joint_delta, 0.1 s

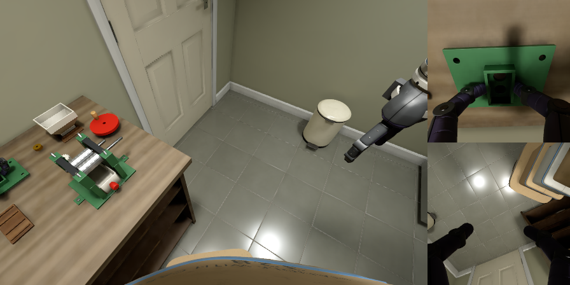R joints 149 53 -127 136 -76 31 56, 271 -334 256, 0 0 -100, -35 94 0, 69, tips 0 -43 146, 0 42 147. L joints 89 55 -122 54 -53 7 55, 438 618 28, 16 19 -97, -76 65 0, 31, tips 0 26 145, 0 -21 146. Torso joints 590. Base. Camera 90 -8 571, 59 -8 -80, -13 -99 0

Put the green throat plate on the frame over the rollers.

R501501500502500500501499i500500500 L574531503582439478465485t500470487i500541477 B500500500
